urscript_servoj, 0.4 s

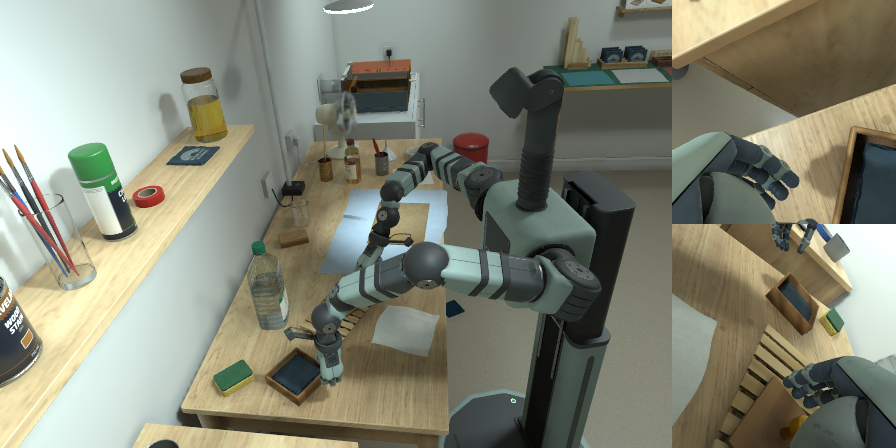R joints 73 81 97 131 48 16 -82, 404 -246 882, -1 0 -100, 83 56 0, 81, tips 13 -10 103, 18 89 104, 3 90 105, -11 90 102. L joints 114 -3 26 71 28 -38 99, 590 64 880, 20 -60 -78, 17 -76 63, 27, tips 12 -20 104, 18 -59 105, 3 -59 105, -11 -60 102. Torso joints 728. Base. Camera 557 914 1858, -5 -84 -54, -99 12 -10
servoj([1.2805, 1.4064, 1.6970, 2.2842, 0.8355, 0.2731, -1.4390]) # right
rq_move(0) # right
set_thumb([0.013, -0.010, 0.103]) # right
set_index([0.018, 0.089, 0.104]) # right
set_middle([0.003, 0.090, 0.105]) # right
set_ring([-0.011, 0.090, 0.102]) # right
servoj([1.9969, -0.0513, 0.4551, 1.2435, 0.4902, -0.6579, 1.7275]) # left
rq_move(171) # left
set_thumb([0.012, -0.020, 0.104]) # left
set_index([0.018, -0.059, 0.105]) # left
set_middle([0.003, -0.059, 0.105]) # left
set_ring([-0.011, -0.060, 0.102]) # left
set_torso([0.728])
set_base([0.000, 0.000, 0.0000])

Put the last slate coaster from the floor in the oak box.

servoj([1.2815, 1.4043, 1.6916, 2.2752, 0.8180, 0.2284, -1.5065]) # right
set_thumb([0.013, -0.010, 0.104]) # right
set_index([0.018, 0.089, 0.105]) # right
set_ring([-0.011, 0.089, 0.102]) # right
servoj([2.0671, -0.1499, 0.3781, 1.3357, 0.4862, -0.6022, 1.5635]) # left
rq_move(156) # left
set_thumb([0.012, -0.018, 0.104]) # left
set_index([0.018, -0.062, 0.105]) # left
set_middle([0.003, -0.061, 0.105]) # left
set_ring([-0.011, -0.062, 0.102]) # left
